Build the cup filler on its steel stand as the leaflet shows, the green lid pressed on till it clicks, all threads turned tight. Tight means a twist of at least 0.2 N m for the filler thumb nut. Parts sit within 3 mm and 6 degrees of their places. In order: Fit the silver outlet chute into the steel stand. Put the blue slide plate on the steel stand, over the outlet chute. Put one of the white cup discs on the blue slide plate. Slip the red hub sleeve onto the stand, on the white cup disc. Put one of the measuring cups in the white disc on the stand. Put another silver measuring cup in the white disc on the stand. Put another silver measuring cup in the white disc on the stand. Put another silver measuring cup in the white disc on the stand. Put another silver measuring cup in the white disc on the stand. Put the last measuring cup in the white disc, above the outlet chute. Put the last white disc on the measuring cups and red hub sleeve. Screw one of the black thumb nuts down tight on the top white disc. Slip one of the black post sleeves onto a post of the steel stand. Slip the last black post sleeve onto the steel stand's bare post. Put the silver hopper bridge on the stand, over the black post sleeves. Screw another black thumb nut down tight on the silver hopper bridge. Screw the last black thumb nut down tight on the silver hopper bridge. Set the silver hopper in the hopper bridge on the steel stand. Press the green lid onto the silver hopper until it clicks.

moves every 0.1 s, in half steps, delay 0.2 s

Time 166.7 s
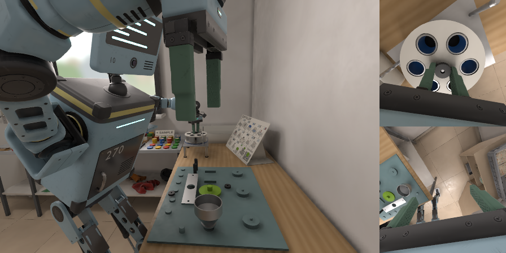C513 R499511310500600500464500407110e431490320 L502593605500600501418500442030e430528580

L500498500500602500500
L500498500500602500500e497504499
L500498500500604500500
L500498500500604500500e497504499
L500498500500602500500
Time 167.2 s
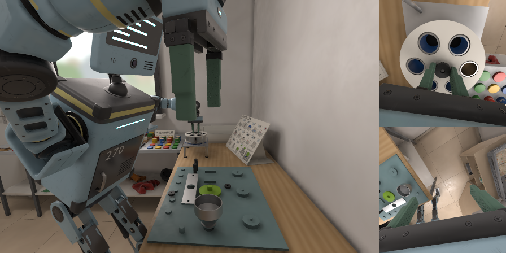C513 R499511310500600500464500407110e431490320 L502593605499600501406499534030e430529580

L502498499500602500500e497504499
L502498499499602498500
L502498499499602498500e498508501
L502498499499602498500
L502498499500604500500
